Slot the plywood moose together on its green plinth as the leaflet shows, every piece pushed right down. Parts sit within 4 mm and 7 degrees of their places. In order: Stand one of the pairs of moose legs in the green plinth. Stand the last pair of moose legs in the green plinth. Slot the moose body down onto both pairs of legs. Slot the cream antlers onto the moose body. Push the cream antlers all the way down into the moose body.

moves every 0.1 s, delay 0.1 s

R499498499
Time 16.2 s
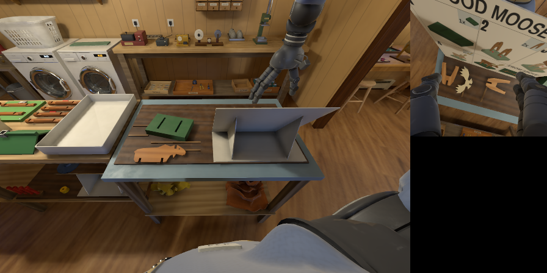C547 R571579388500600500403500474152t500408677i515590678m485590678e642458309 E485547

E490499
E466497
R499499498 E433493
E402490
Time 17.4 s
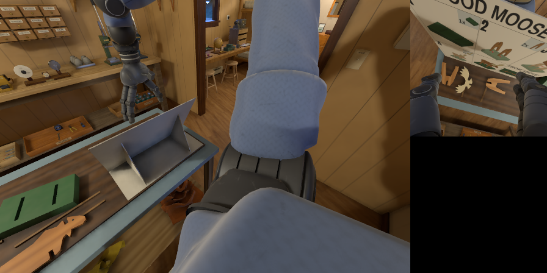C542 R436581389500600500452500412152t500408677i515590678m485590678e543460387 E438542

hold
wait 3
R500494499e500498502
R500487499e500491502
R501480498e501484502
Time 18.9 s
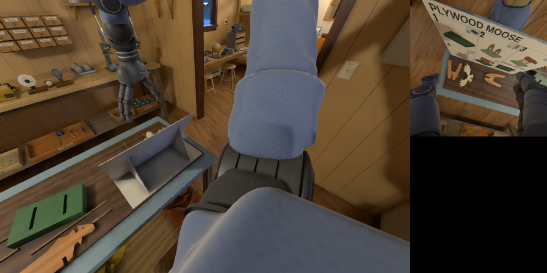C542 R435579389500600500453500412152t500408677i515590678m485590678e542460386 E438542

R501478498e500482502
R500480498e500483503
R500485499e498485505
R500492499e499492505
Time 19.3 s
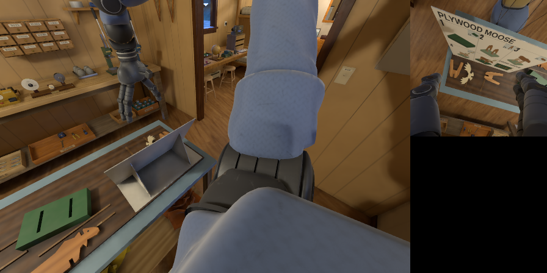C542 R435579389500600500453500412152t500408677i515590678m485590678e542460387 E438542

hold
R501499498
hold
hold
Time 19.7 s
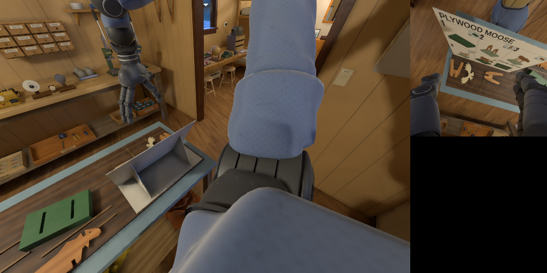C542 R436581389500600500453500412152t500408677i515590678m485590678e542460387 E438542

hold
B500499500
B499496500
B497492500
B496488501
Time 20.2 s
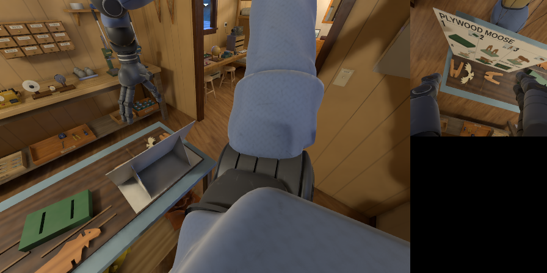C542 R436581389500600500453500412152t500408677i515590678m485590678e542460388 E438542

B496485501
B495482500
B494479500
B493476501
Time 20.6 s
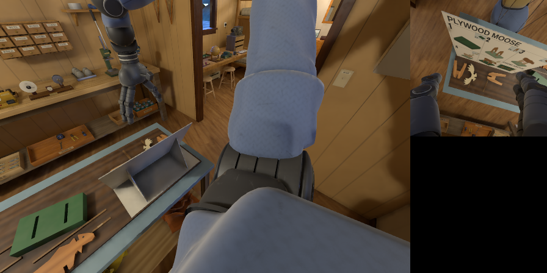C542 R436581389500600500453500412152t500408677i515590678m485590678e542460387 E438542

B492472501
B490469501
B490466501
B489464501
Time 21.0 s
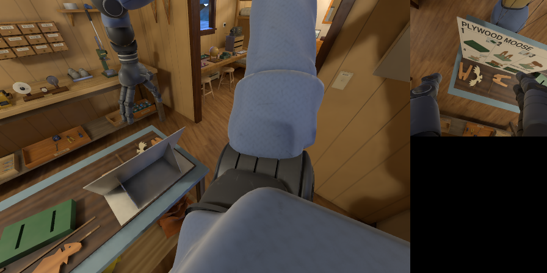C542 R436581389500600500453500412152t500408677i515590678m485590678e543460387 E438542

B489461501
B488459502
B487457502
B487456501
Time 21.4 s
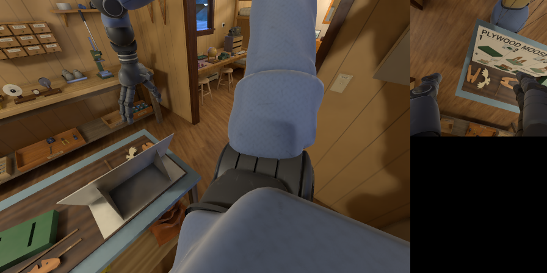C542 R436581389500600500453500412152t500408677i515590678m485590678e542460387 E438542

B487454501
B486453501
B485452502
B485451502
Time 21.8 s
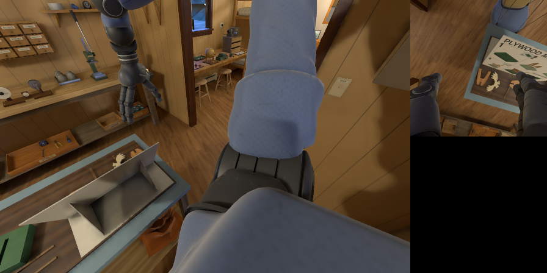C542 R436581389500600500453500412152t500408677i515590678m485590678e542460387 E438542

B485449501
B485449501
B485449502
B485450502
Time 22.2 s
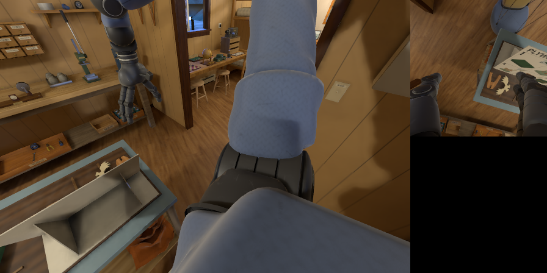C542 R436581389500600500453500412152t500408677i515590678m485590678e544460389 E438542

B485451501
B486451501
B486452502
B486452502
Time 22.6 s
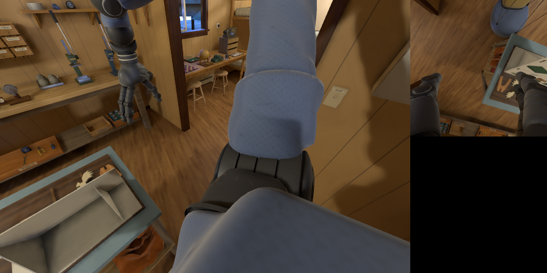C542 R435581389500600500453500412152t500408677i515590678m485590678e542460387 E438542

B486454501
B487456501
B488458502
B488460502
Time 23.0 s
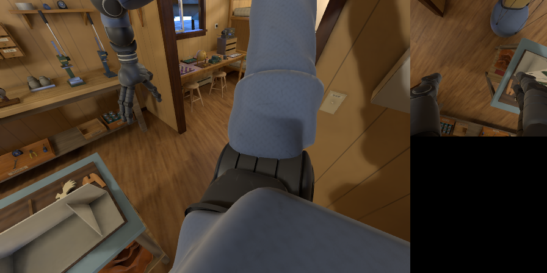C542 R435581388500600500453499412152t500408677i515590678m485590678e543460389 E438542

B489462501
B490464501
B490467501
B491470501
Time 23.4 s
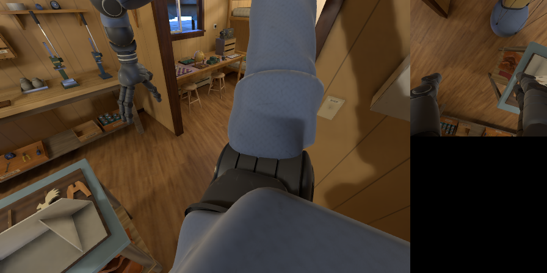C542 R435581388500600500453500412152t500408677i515590678m485590678e542460387 E438542

B492473501
B493476501
B494479500
B495483500
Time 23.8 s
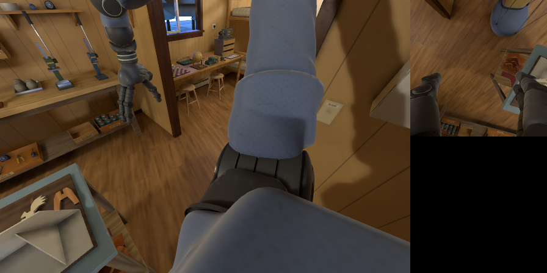C542 R435581388500600500453500412152t500408677i515590678m485590678e542460388 E438542

B495486501
B496490501
B498493500
hold
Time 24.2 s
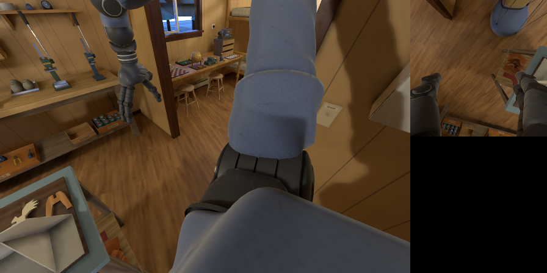C542 R435581388500600500453499412152t500408677i515590678m485590678e542460387 E438542

hold
B501498501
B501496503
B501495504
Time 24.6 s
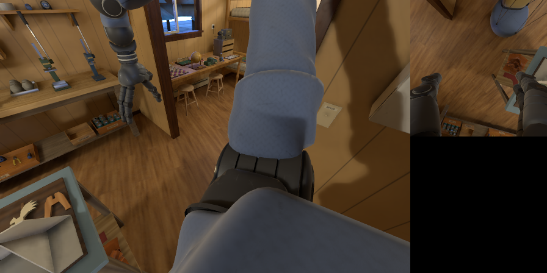C542 R435581389500600500453500412152t500408677i515590678m485590678e542460387 E438542

B502493505
B503491506
B503489507
B503488508
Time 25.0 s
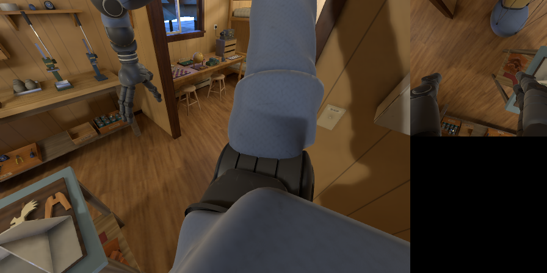C542 R436581389500600500453500412152t500408677i515590678m485590678e542460387 E438542

B504486509
B504484510
B505482512
B505481513
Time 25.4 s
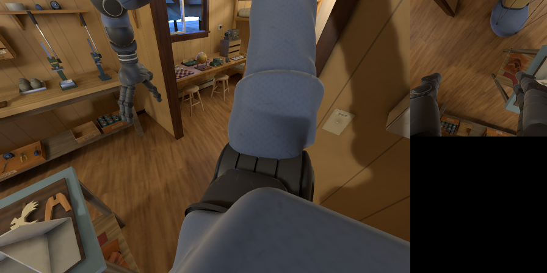C542 R436581389500600500453500412152t500408677i515590678m485590678e541460389 E438542

B506479514
B506477515
B506476516
B507475517
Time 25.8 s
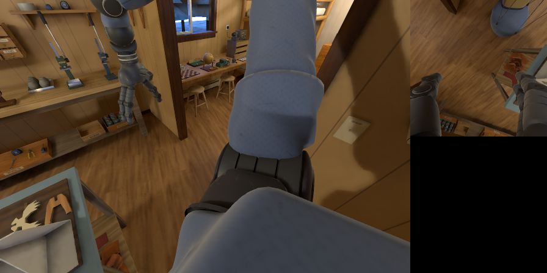C542 R436581389500600500453500412152t500408677i515590678m485590678e541460389 E438542

B508473518
B508471519
B508470519
B509469520
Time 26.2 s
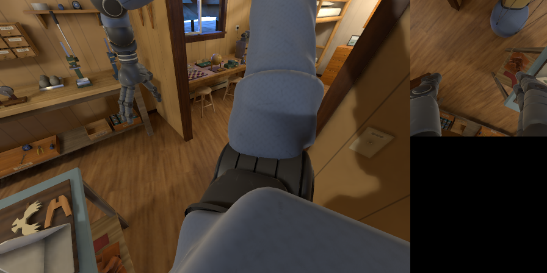C542 R435581389500600500453500412152t500408677i515590678m485590678e542460387 E438542

B509467522
B509465523
B510464524
B511463524
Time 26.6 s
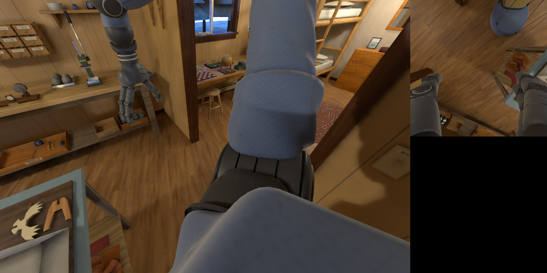C542 R436581389500600500453500412152t500408677i515590678m485590678e542460387 E438542

B511462525
B511461526
B511460527
B512459527
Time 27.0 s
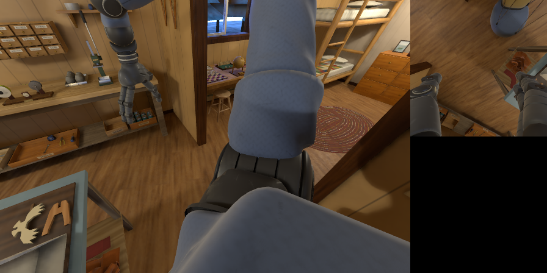C542 R435581389500600500453500412152t500408677i515590678m485590678e542460387 E438542

B512458528
B513456529
B513455529
B513455530
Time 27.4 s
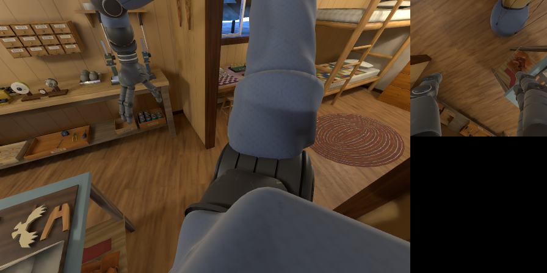C542 R435581389500600500453500412152t500408677i515590678m485590678e542460387 E438542

B513454531
B514453531
B514452531
B514452532
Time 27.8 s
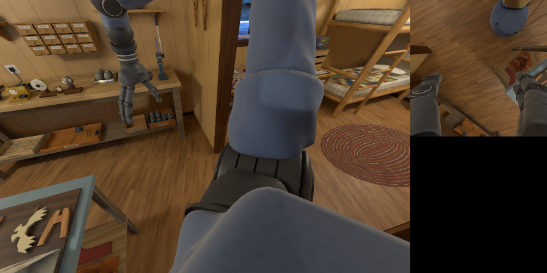C542 R435581389500600500453500412152t500408677i515590678m485590678e542460387 E438542

B514452533
B514451533
B514450533
B515450533
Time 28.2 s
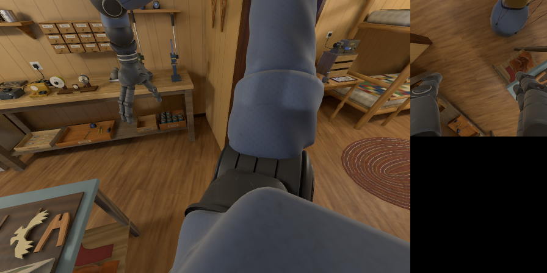C542 R435581389500600500453500412152t500408677i515590678m485590678e542460387 E438542

B515449533
B515448534
B515449534
B515449534
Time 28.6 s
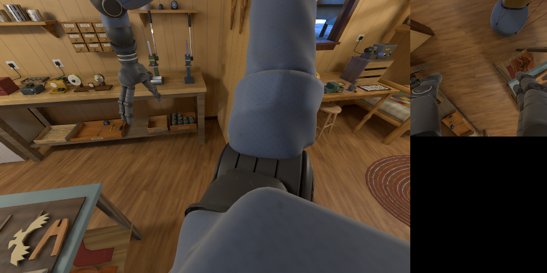C542 R435581389500600500453500412152t500408677i515590678m485590678e542460387 E438542

B515449534
B515448534
B515448534
B515448535
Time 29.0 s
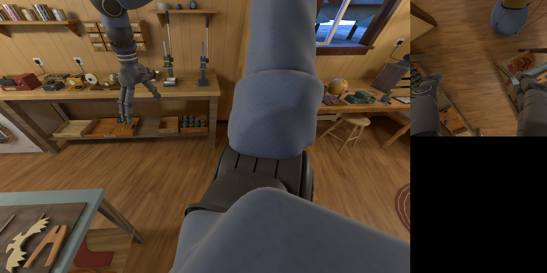C542 R435581389500600500453500412152t500408677i515590678m485590678e540460391 E438542

B515448535
B515449534
B515449534
B515449534
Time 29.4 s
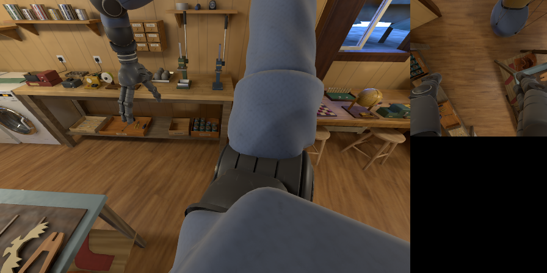C542 R435581389500600500453500412152t500408677i515590678m485590678e541460387 E438542

B515449533
B515450533
B515450533
B514450533
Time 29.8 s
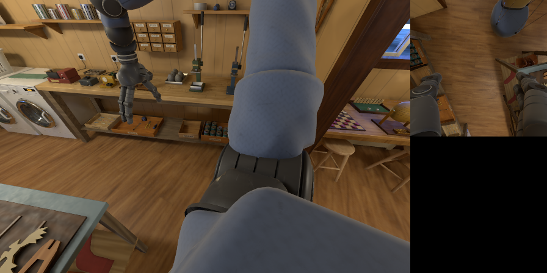C542 R435581389500600500453500412152t500408677i515590678m485590678e540460390 E438542

B514451532
B514452532
B514453531
B513453531
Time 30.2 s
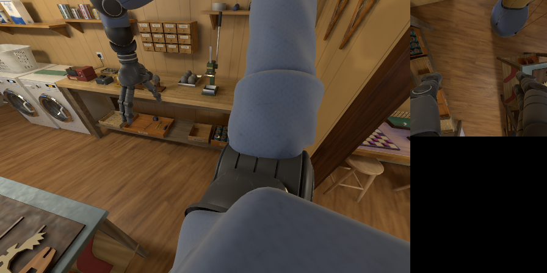C542 R435581389500600500453500412152t500408677i515590678m485590678e541460387 E438542

B513454531
B513455530
B513456529
B513457529
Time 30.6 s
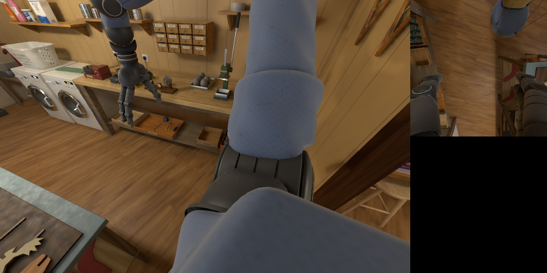C542 R435581389500600500453500412152t500408677i515590678m485590678e540460390 E438542

B512458528
B512459527
B511460526
B511461526
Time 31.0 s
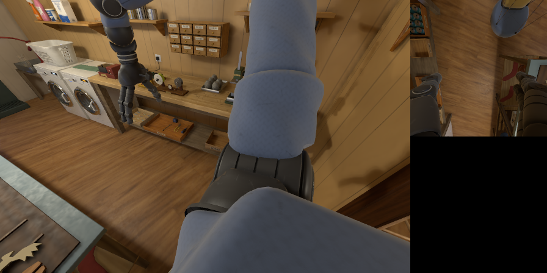C542 R435581388500600500453500412152t500408677i515590678m485590678e541459389 E438542

B511462525
B511463524
B510465523
B509466523
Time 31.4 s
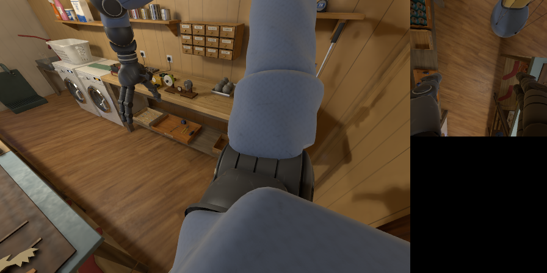C542 R435581389500600500453500412152t500408677i515590678m485590678e541460389 E438542

B509467522
B509469521
B508470520
B508471519
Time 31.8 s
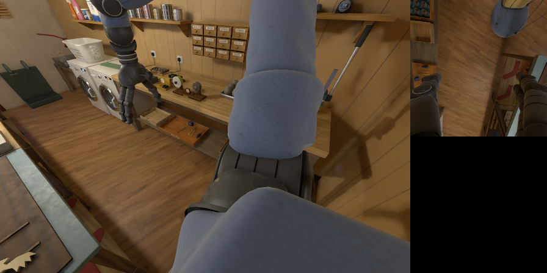C542 R435581388500600500453500412152t500408677i515590678m485590678e541460389 E438542

B508473518
B507475516
B506476515
B506478515
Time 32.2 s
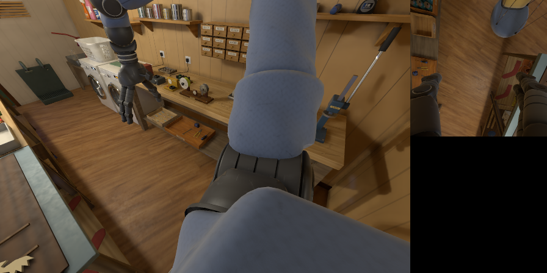C542 R436581388500600500453500412152t500408677i515590678m485590678e541460388 E438542

B506480514
B505481512
B504482511
B504484511
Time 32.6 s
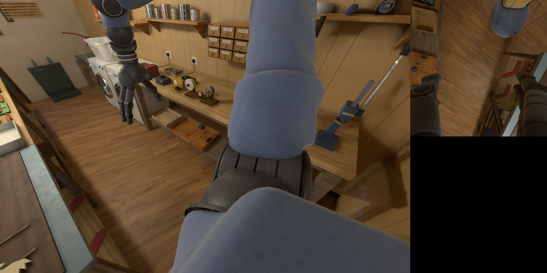C542 R435581388500600500453500412152t500408677i515590678m485590678e542460387 E438542

B504486509
B504488508
B503490507
B502491506
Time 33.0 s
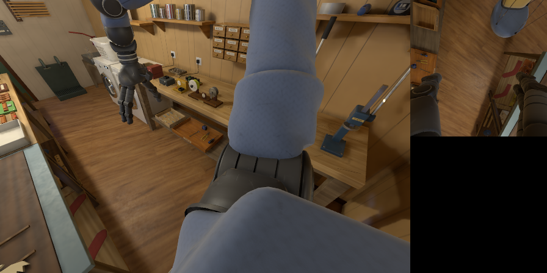C542 R435581388500600500453500412152t500408677i515590678m485590678e542460387 E438542

B502493505
B501495503
B501497502
hold
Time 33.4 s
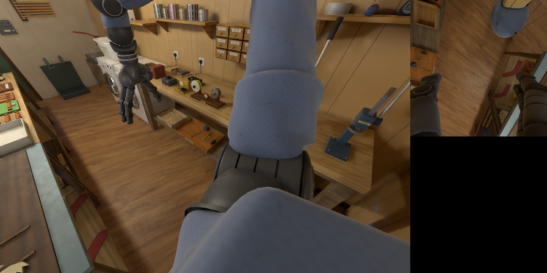C542 R436581388500600500453500412152t500408677i515590678m485590678e542460387 E438542

hold
hold
hold
hold
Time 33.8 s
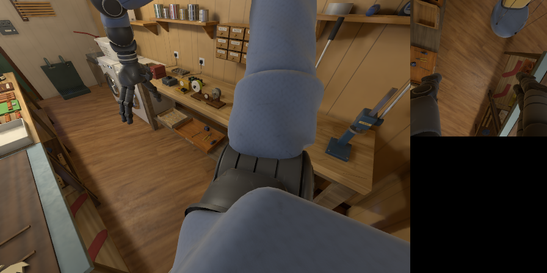C542 R436581388500600500453500412152t500408677i515590678m485590678e542460387 E438542

hold
B501498502
B503495505
B505491507
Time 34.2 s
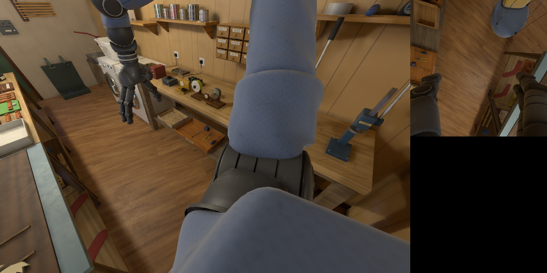C542 R436581389500600500453500412152t500408677i515590678m485590678e542460387 E438542

B507488510
B509484513
B510481516
B512478518
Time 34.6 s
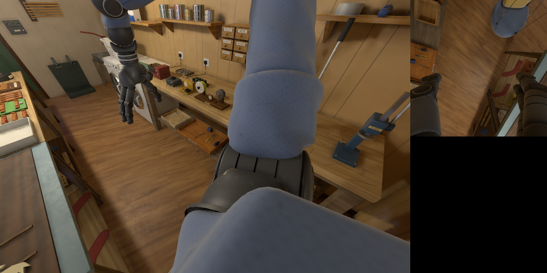C542 R435581389500600500453500412152t500408677i515590678m485590678e541460389 E438542

B514476520
B516473523
B517470526
B519467528
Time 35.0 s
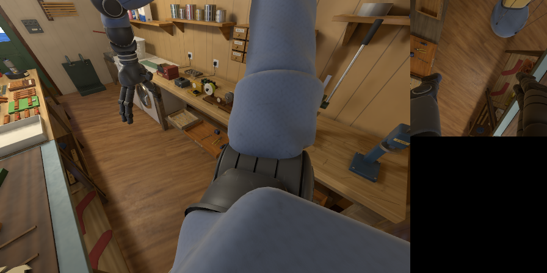C542 R435581389500600500453500412152t500408677i515590678m485590678e541460388 E438542

B521465530
B522462532
B523460534
B525459536
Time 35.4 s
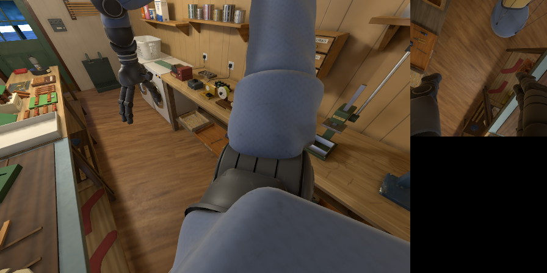C542 R435581389500600500453500412152t500408677i515590678m485590678e542460388 E438542

B526457537
B526455538
B527454539
B528453541
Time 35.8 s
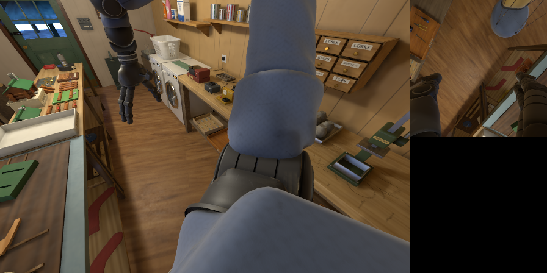C542 R435581389500600500453500412152t500408677i515590678m485590678e539460391 E438542

B529452542
B529451542
B530450542
B530450542
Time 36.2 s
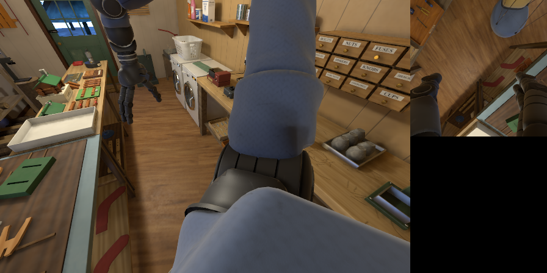C542 R435581389500600500453500412152t500408677i515590678m485590678e541460387 E438542

B530450542
B529451543
B529451543
B529451542
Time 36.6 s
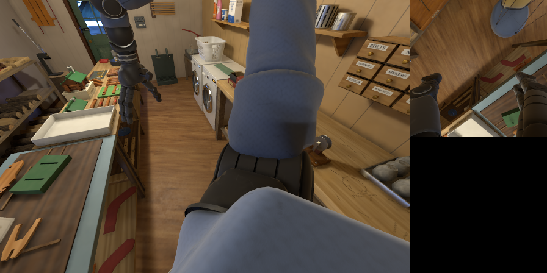C542 R435581388500600500453500412152t500408677i515590678m485590678e541460387 E438542

B529452541
B528454539
B527455539
B526456538
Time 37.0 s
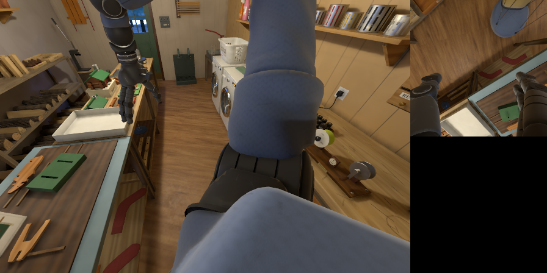C542 R435581388500600500453500412152t500408677i515590678m485590678e541459387 E438542

B525458536
B524459534
B523461533
B521464531
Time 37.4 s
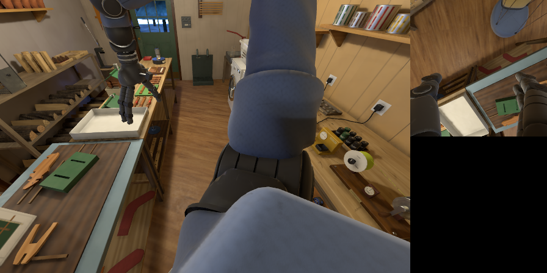C542 R435581388500600500453500412152t500408677i515590678m485590678e542459387 E438542

B520466529
B518469527
B517471525
B515474522
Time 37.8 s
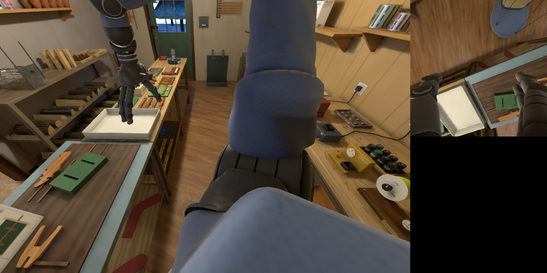C542 R435581388500600500453500412152t500408677i515590678m485590678e542459386 E438542

B513477519
B511480517
B509483514
B508487511
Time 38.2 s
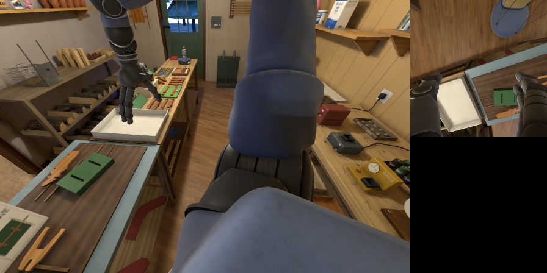C542 R436581388500600500453500412152t500408677i515590678m485590678e542459386 E438542

B506490509
B504493506
hold
hold
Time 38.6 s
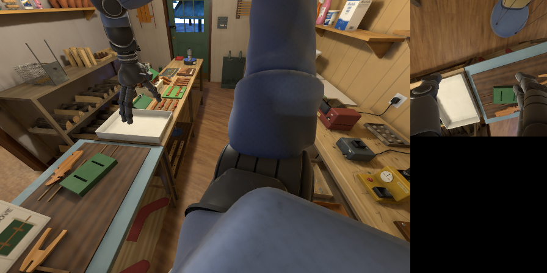C542 R436581388500600500453500412152t500408677i515590678m485590678e542459387 E438542

hold
hold
hold
hold
